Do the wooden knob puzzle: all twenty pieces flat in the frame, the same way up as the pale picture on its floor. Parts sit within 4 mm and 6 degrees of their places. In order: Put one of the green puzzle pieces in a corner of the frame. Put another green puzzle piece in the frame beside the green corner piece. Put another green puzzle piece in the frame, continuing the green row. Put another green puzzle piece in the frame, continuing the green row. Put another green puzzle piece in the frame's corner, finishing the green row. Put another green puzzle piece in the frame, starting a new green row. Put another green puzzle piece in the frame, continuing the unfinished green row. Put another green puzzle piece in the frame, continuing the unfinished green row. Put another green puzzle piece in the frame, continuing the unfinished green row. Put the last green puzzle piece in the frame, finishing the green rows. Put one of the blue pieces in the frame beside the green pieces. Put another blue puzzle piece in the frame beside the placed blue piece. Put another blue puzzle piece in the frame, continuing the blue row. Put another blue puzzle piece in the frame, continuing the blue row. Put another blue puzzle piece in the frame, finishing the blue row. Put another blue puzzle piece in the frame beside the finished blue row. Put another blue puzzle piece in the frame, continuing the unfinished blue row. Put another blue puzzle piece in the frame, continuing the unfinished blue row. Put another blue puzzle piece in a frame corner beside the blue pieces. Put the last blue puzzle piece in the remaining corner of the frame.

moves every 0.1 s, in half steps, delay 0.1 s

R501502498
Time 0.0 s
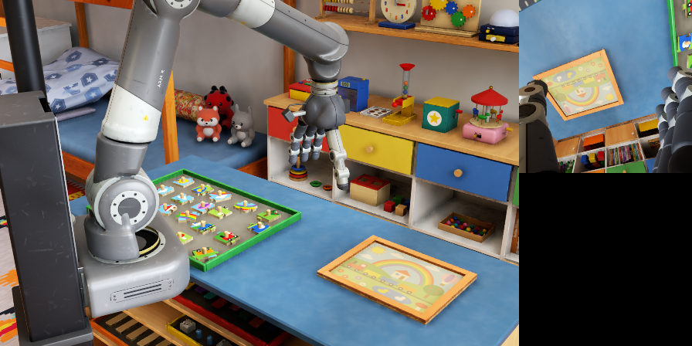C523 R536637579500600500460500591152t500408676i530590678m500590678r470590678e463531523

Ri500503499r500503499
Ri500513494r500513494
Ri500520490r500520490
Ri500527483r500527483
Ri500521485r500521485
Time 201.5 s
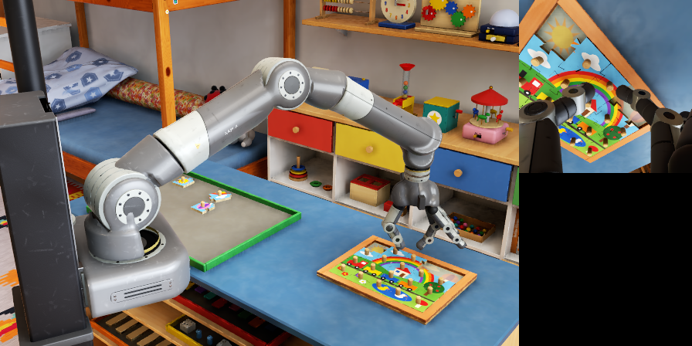C523 R593693591500600500600500503028t500473675i530621660m500525678r470619662e512581555

R403488573501506502500r500504496
R398498576498506501500r500503497
R396502577498508501500r500504497
R396500579501508502500
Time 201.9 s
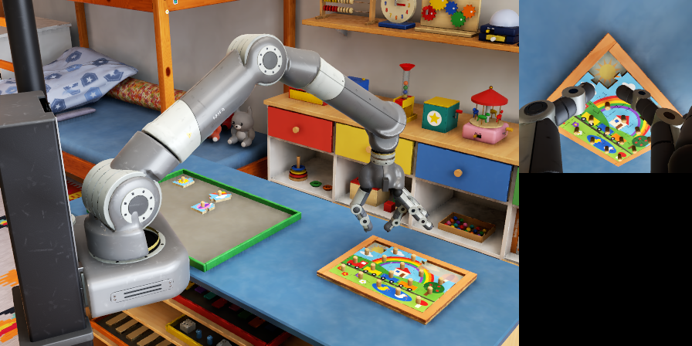C523 R573689607500600500600500498028t500473675i530624658m500525678r470621660e499571562

R396500579501508502500i500501499r500502498
R394502577500506500500r500501499
R395502579500506500500
R396502579501508502500
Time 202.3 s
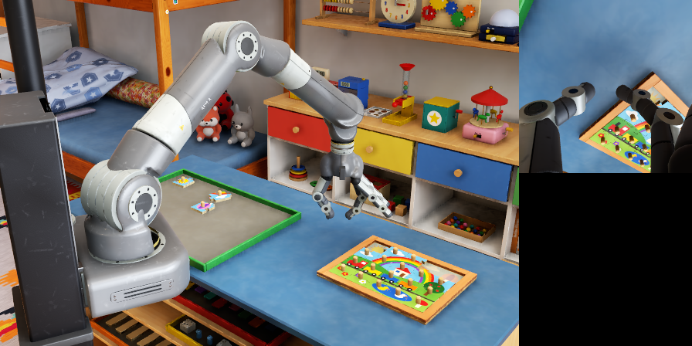C523 R550688625501600500600499492028t500473675i530624658m500525678r470625657e486566570

R396502577501508502500
R394502577500506500500
R393500580500506500500i500502498
R396502579501508502500
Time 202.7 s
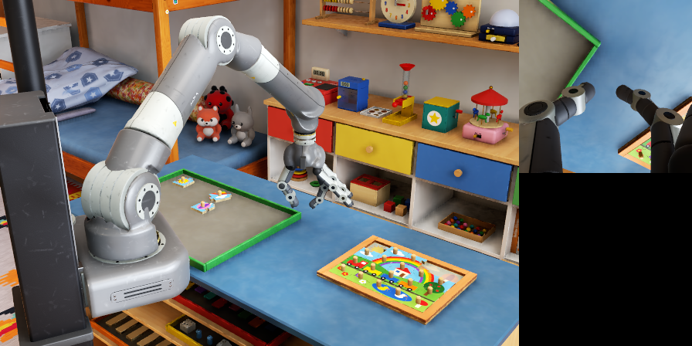C523 R527688643501600500599499486028t500473675i530623658m500525678r470625657e474565578

R398502576501508502500
R396502577500506500500
R395500579502506499500
R396502577500508500500
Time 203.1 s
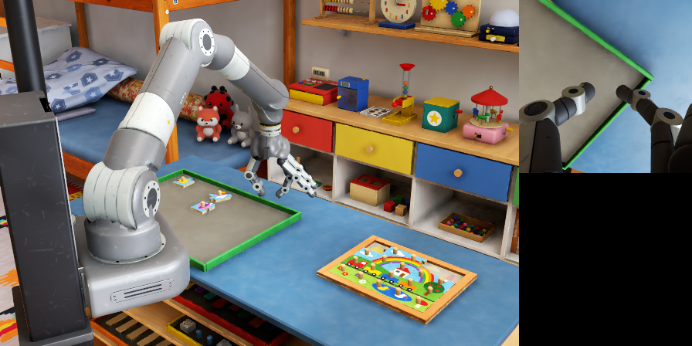C523 R505688661500600500598500480028t500473675i530623659m500525678r470625657e462568586

R399502574501508502500
R403502571502506501500
R415506561502504499500
R427510552500504500500
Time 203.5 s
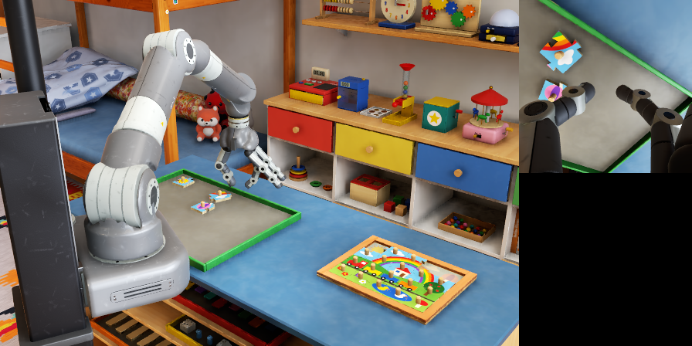C523 R482688679500600500597500475028t500473675i530623659m500525678r470625657e451575593

R444520539501504502500
R461528527
R481526513502502501500
R493520504
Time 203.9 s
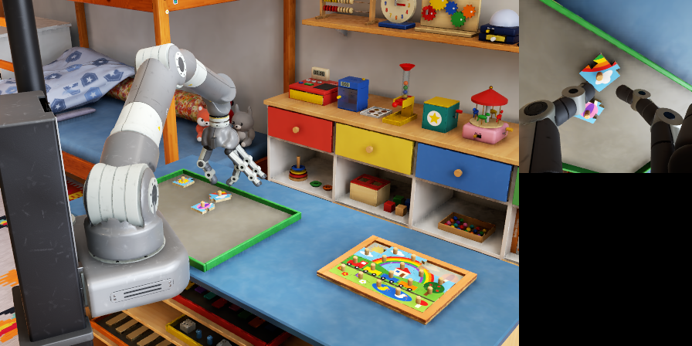C523 R469692689500600499596500472028t500473675i530623659m500525678r470625657e445585598

R499510498502500499500
R501504496
hold
hold
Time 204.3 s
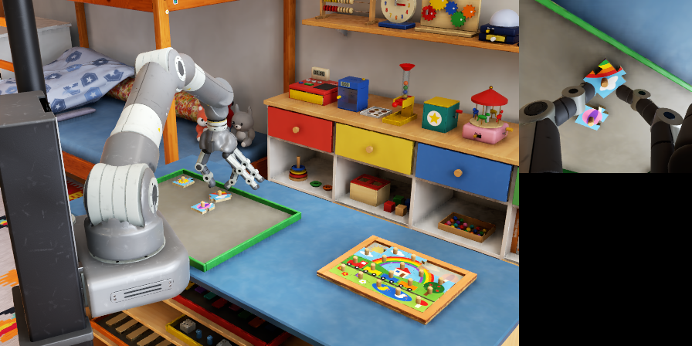C523 R468695690500600500596500472028t500473675i530623659m500525678r470625657e445586599

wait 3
R501500496
hold
hold
R499510496t500504500i500502498m500496500
R499518496
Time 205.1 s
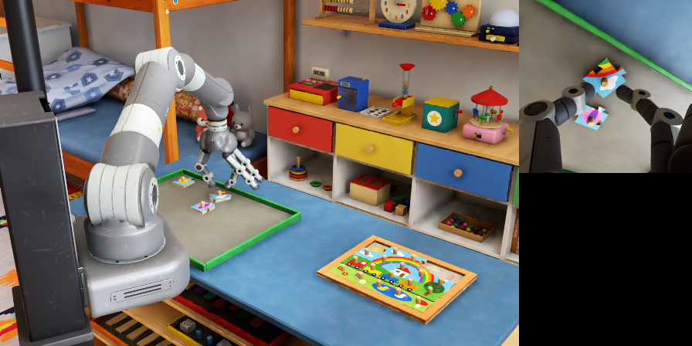C523 R468695690500600500596500472028t500473675i530623659m500525678r470625657e445586599

R499524496m500496500
R501524498t500504500m500496500
R501518498m500496500
R501512498t500504500m500496500
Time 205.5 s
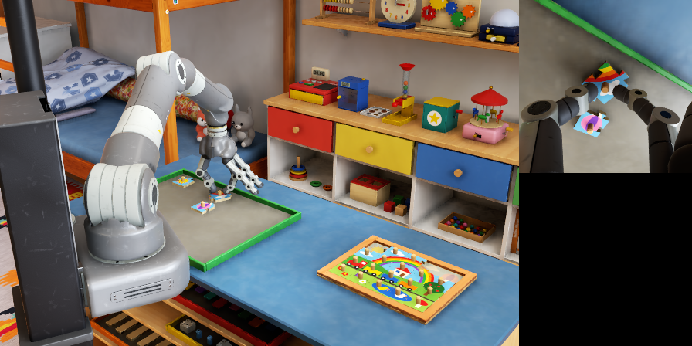C523 R468700690500600500596500472018t500478675i530622660m500520678r470625657e445588600

R501506496t500504500m500496500
Rm500496500
Rt500503500m500496500
Rt500504500m500495500
Rt500501500m500497499
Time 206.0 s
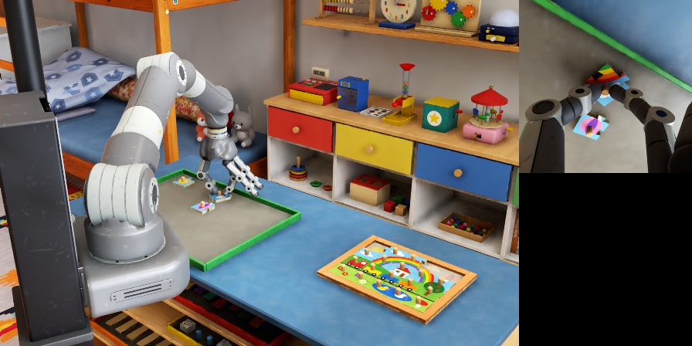C523 R468701690500600500596500472009t500482676i530622660m500515678r470625657e445589600

R501500496t500505498i500499500m500491496r500495504
R501496496t500509496i500496503m500485493r500493506
R501486496t500510496i500493506m500484493r500493506
R501474496t500511496i500494504m500483493r500492506
R501468498i500496503r500492506
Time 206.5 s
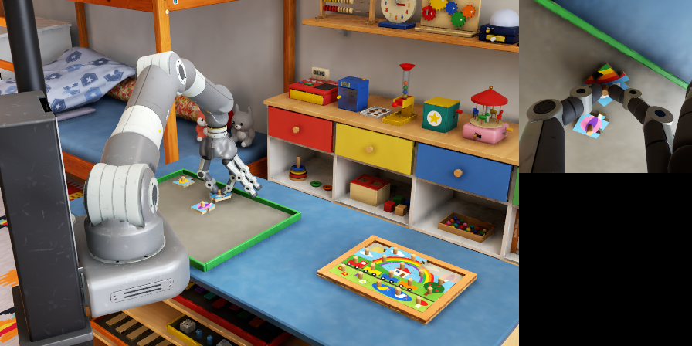C523 R468699690500600500596500472006t500483675i530614666m500513677r470619662e445588600

R501470498i500496503m500484493r500492505
R499476498t500510496i500494504r500492505
R499486496i500497502r500492505
Rr500492505
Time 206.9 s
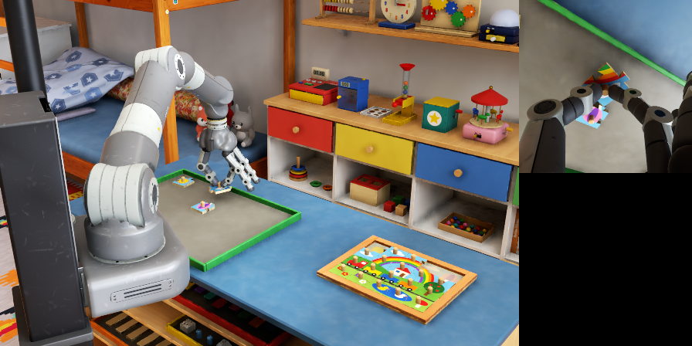C523 R468693690500600500596500472006t500484675i530609670m500513678r470609669e445585599

Ri500499500r500492505
Rr500493504
R503500495i500497501
R508494492500498500500i500495503r500498501
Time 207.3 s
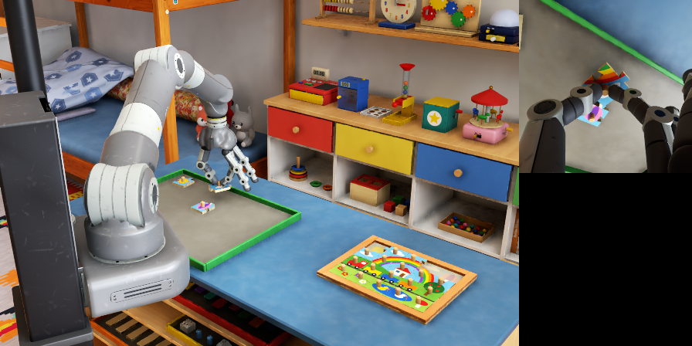C523 R468692690500600500596500472006t500484675i530606671m500513678r470599675e445585598

R519488485500494500500i500494503r500499500
R536484470500488500500
R554486455500480500500i500496502r500499500
R576488441501472502500i500496502r500498501
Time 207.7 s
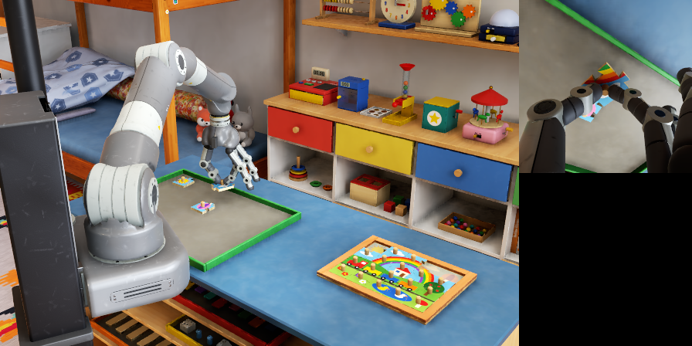C523 R471691688500600500597500475006t500484675i530600674m500513678r470597676e446581597

R591494429501466502500e539476482
R601498420500462500500e544478478
R606500416500458500500
R610500414498458501500
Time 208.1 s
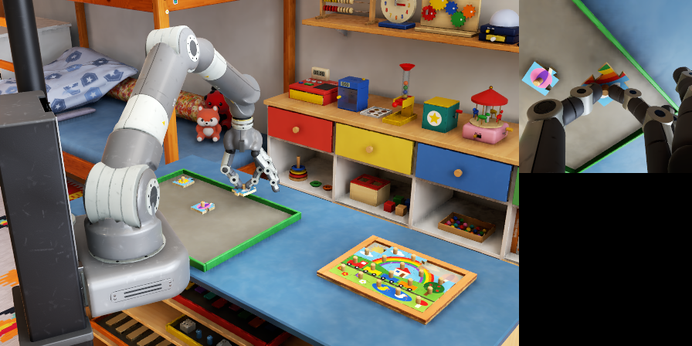C523 R491688672500600500600500502006t500484675i530596676m500513678r470595676e456571589

R612500413498458501500
R608502414500458500500
R610500414500458500500
R610502414498458501500
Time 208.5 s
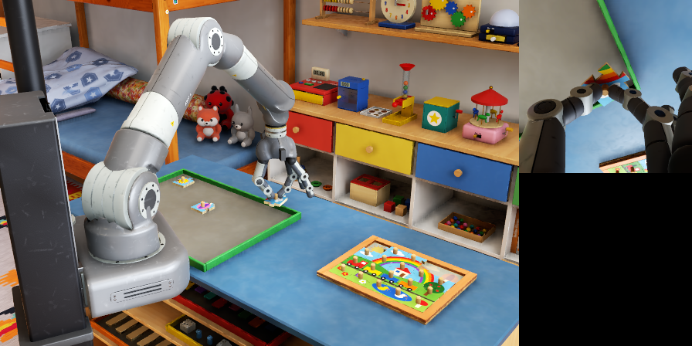C523 R514688653500600500594500534006t500484675i530596676m500513678r470595677e470565580

R610500415498458501500
R610502414500458500500
R610502414500458500500
R608502414500460500500
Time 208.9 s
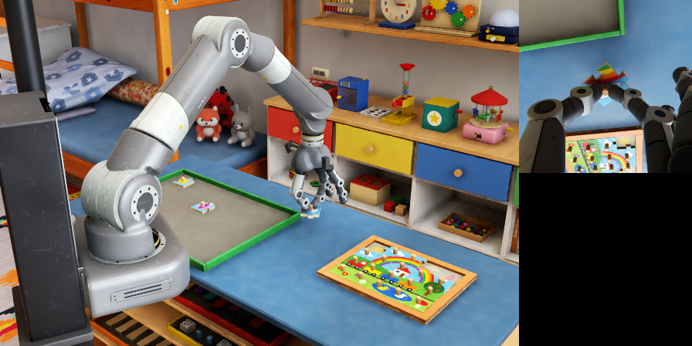C523 R538688634500600500578500562006t500484675i530596676m500513678r470595677e485564569

R608502416500460500500
R610502415500458500500
R612502413500458500500
R610502414500458500500
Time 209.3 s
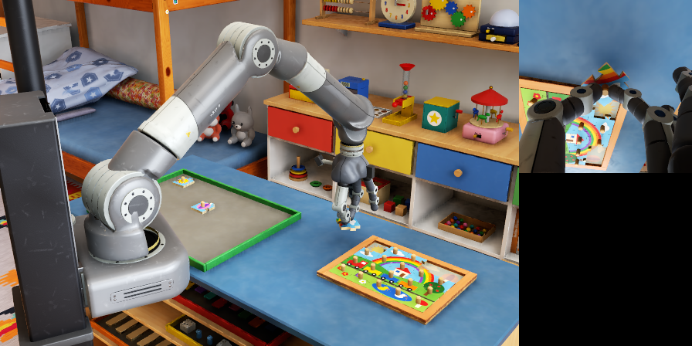C523 R562688615500600500555500584006t500484675i530596676m500513678r470595677e499567559

R608502416500458500500
R606504416499458498500
R603504419501460498500
R591506429502464499500
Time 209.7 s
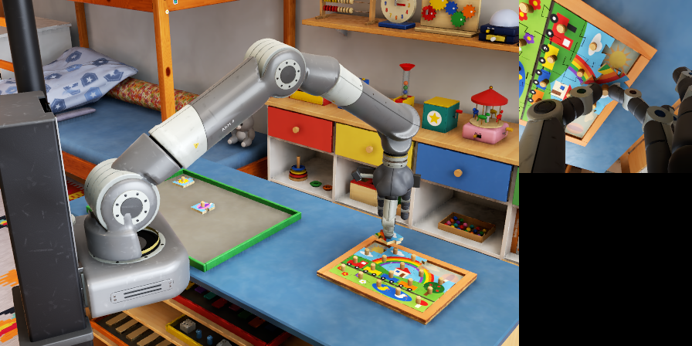C523 R585688596500600499525501597006t500484675i530596676m500513678r470595677e511575548

R579510438500470500500
R562518453499478498500
R545524466499484498500
R527526478499490498500
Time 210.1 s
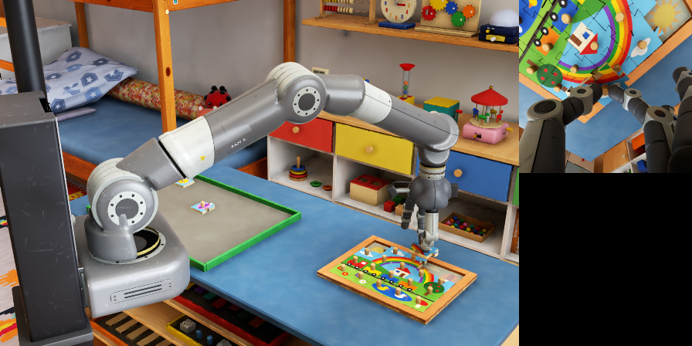C523 R602690582500600500502500600006t500484675i530596676m500513678r470595677e520585540

R516522490499494498500
R505512497
hold
hold
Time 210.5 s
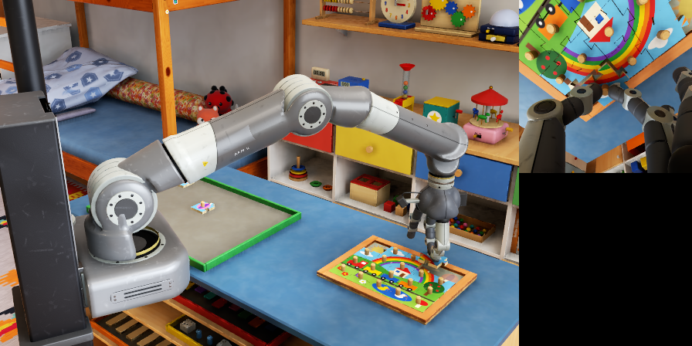C523 R606694580500600500496500600006t500484675i530596676m500513678r470595677e523590539

hold
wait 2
R500504500
hold
hold
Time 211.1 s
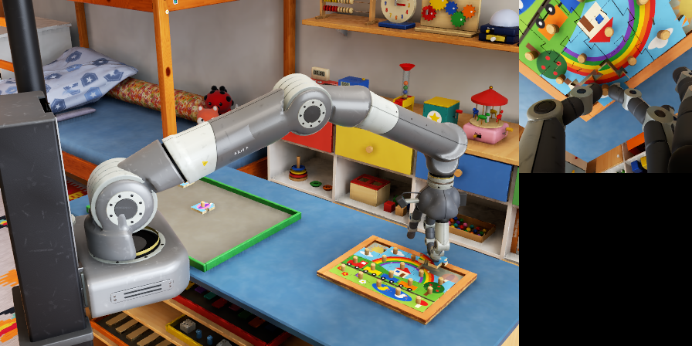C523 R606694580501600500496500600006t500484675i530596676m500513678r470595677e523590539

R502502499501500502500
hold
hold
R499512498
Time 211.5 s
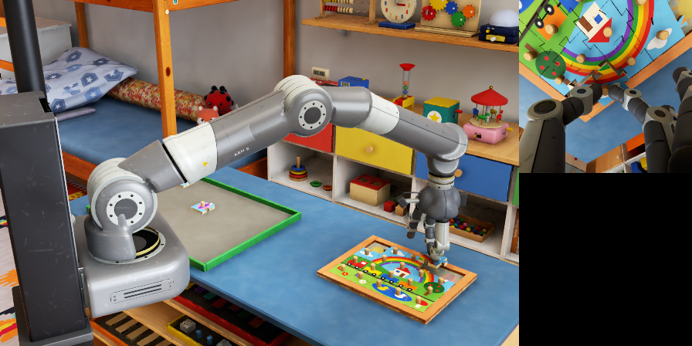C523 R606694580500600500496500600006t500484675i530596676m500513678r470595677e523590540

R499520498
R501522498
R502518499
R502516499
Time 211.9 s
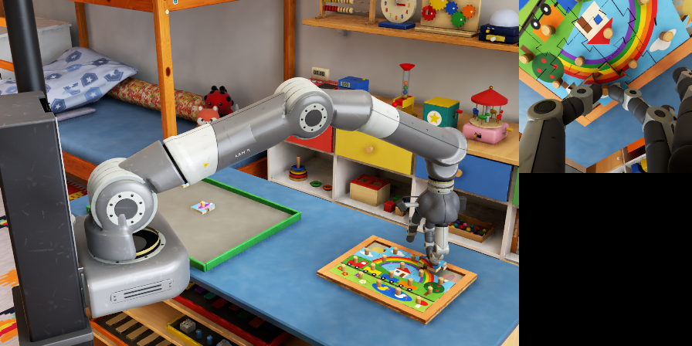C523 R606697580500600500496500600006t500484675i530596676m500513678r470595677e523592540

R502516499
R501514498
R499512498
hold
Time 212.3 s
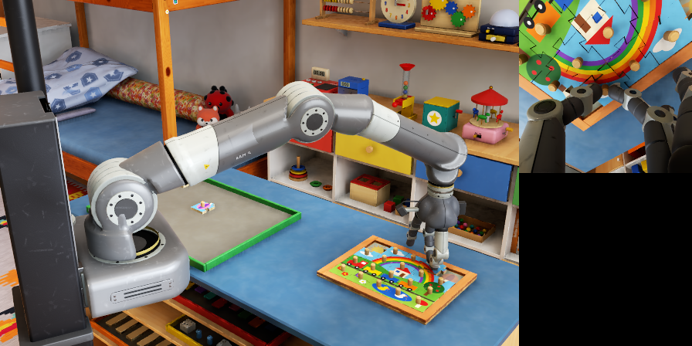C523 R606700580500600500496500600006t500484675i530596676m500513678r470595677e524594540

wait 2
R502504499t500508497i500499500m500488495
Rt500503499m500496499
Rt500499500i500501500m500501500
Rt500498500i500501500m500502500
R501502498t500497500m500503500
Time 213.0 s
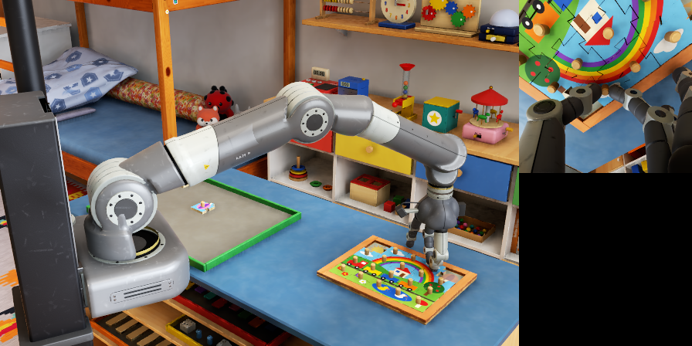C523 R606701580500600500496500600009t500482675i530596676m500515678r470595677e524594540

R501500498t500496500m500504500
R500490500t500491500i500514492m500509500r500515492
R496478501500498500500t500493500i500521487r500522487
R486462508500494500500i500520487r500522486
R469452516500490500500i500514489r500514490
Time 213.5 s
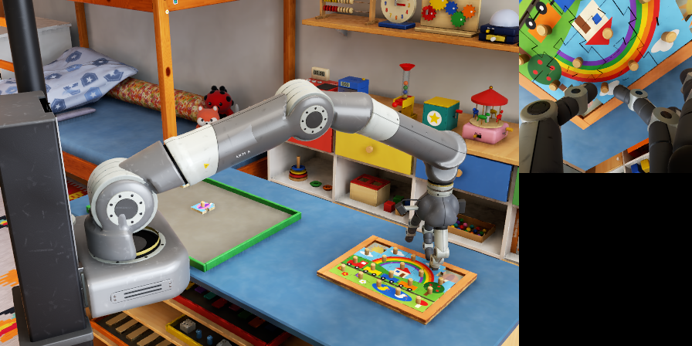C523 R605698580500600500496500600024t500475675i530608670m500522678r470608670e523592540

R441456534500482500500i500509493r500509493
R414470549500474500500i500506495
R397486558501470502500r500503497
R390496562501468502500r500503497
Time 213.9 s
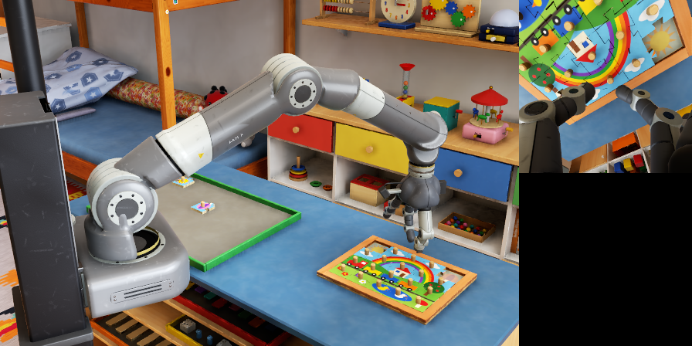C523 R593689588501600500482500598027t500474675i530624658m500524678r470622660e516578541

R390502562498468501500i500503497r500503497
R389502564498466501500r500504496
R387502565501466502500
R389502564501466502500r500505496
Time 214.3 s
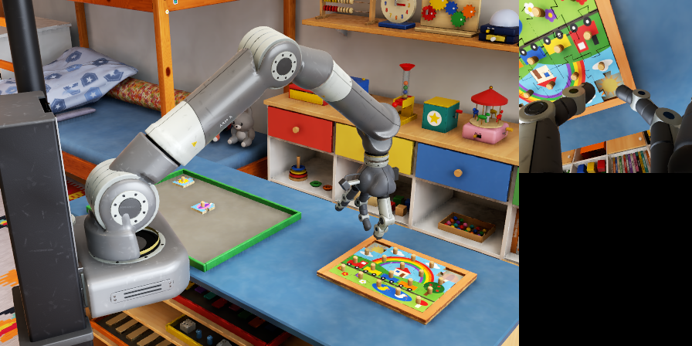C523 R569689602501600500458501591028t500474675i530622660m500525678r470621660e506566545

R390500562501468502500i500504496r500503497
R387502565501468502500
R389502564501466502500
R387502565501466502500i500503497
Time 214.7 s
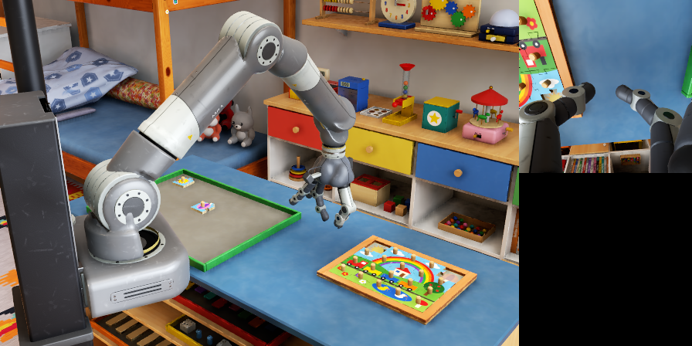C523 R544688617501600500437500577028t500474675i530622660m500525678r470624657e498560551

R389500564500466500500
R388500562500466500500i500503497
R386502563501466502500
R389502564501468502500
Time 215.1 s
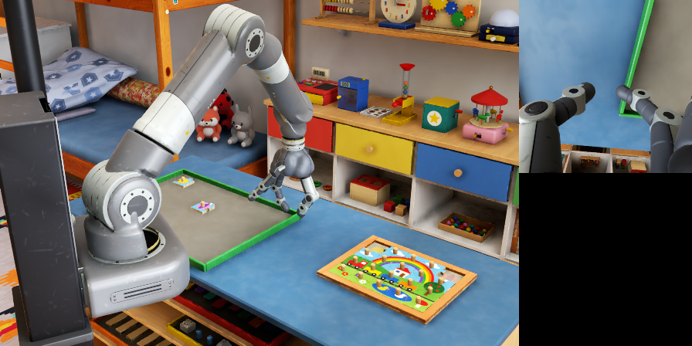C523 R519688632500600500419500558028t500474675i530621660m500525678r470624657e490558558

R389502564500468500500i500503497
R388502562500466500500
R388500562501466502500
R391500564501466502500i500503497
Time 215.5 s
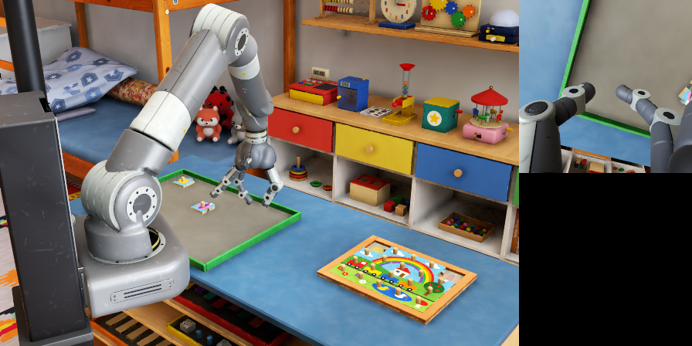C523 R495689647500600500407500536028t500474675i530620661m500525678r470624657e482559567

R392502561500468500500
R397502556502470499500i500503497
R410504550502474501500i500503497
R424510542501478502500i500503497
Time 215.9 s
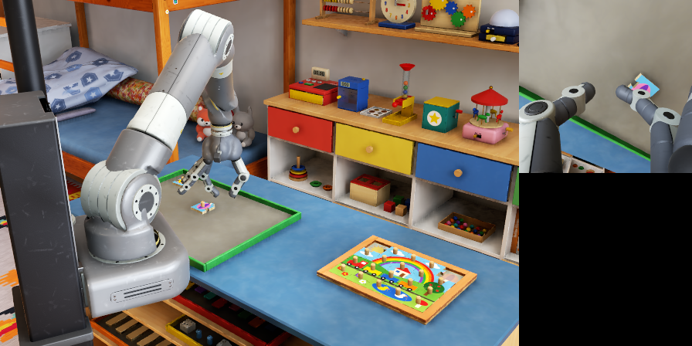C523 R471689662500600500401500512028t500474675i530618663m500525678r470624657e474563576

R445520533500482500500i500503497
R460528521502488499500
R478526510502494501500i500505496
R490518503502496501500
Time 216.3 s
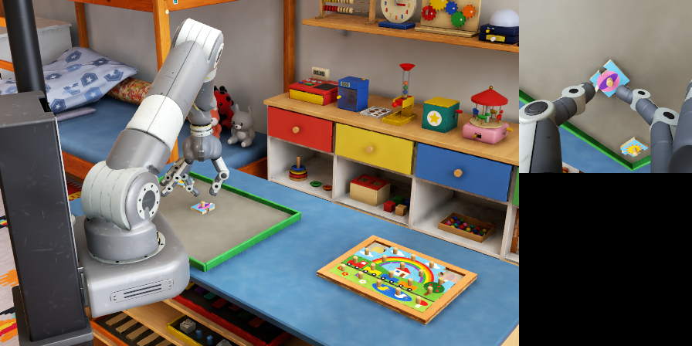C523 R458692670500600499400500498028t500474675i530616665m500525678r470624657e468570584

R499512498i500506495
Ri500505496
Ri500504496
Ri500503497
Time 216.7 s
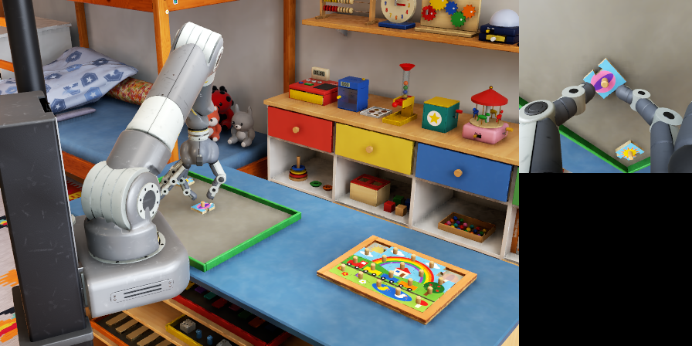C523 R456695670500600500400500496028t500474675i530622660m500525678r470624657e468571585

hold
hold
R501500498
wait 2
R501508498t500504500m500495500
